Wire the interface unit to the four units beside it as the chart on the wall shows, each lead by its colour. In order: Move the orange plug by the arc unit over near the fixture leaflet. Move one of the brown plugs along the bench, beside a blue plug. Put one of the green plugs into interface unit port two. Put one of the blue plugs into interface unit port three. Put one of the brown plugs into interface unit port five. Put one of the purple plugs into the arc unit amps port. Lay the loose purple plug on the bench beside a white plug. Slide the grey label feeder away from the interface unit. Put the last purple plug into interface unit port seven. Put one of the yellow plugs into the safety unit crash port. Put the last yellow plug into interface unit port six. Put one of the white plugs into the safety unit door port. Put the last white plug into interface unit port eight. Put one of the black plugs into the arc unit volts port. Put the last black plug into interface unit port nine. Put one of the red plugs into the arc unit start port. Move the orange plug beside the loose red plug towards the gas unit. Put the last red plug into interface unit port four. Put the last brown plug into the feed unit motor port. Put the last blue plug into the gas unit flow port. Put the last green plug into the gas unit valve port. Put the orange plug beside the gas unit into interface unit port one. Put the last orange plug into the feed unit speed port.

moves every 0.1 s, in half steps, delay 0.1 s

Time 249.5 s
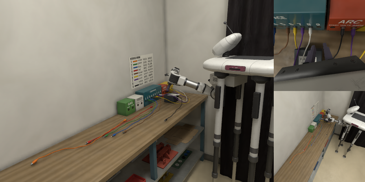C515 R574640762460590516536500593025e577588667

R481504387500464498500
R483502387500462498500
R483500387498462500500
R483500387498460500500
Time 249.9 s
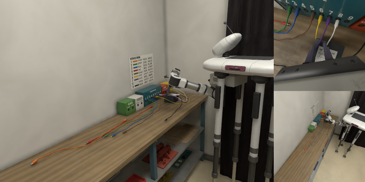C515 R570640738458591505511499599025e574589649

R483502389498460500500
R481502389498462500500
R481502389500462498500
R483500391500460498500
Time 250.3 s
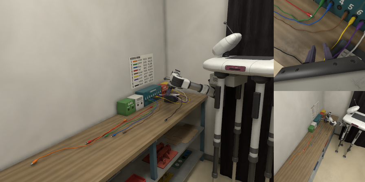C515 R566641715458590493483500599025e576587632

R483500391498460500500
R483500391498462500500e533484420
R483500391500462498500
R483500389500462500500
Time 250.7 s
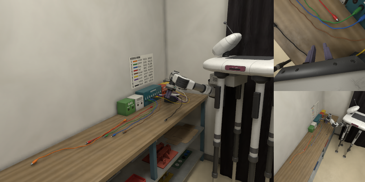C515 R563641692462591482456500590025e581585614

R483502389498462500500
R481500389498462500500
R483500391500464500500
R483500391500466500500
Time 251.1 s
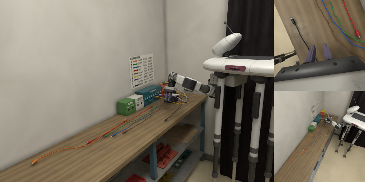C515 R559641668468591472433499574025e590585597

R483500389498466498500
R483500389498466498500
R483504391500468500500
R484514393500470502500
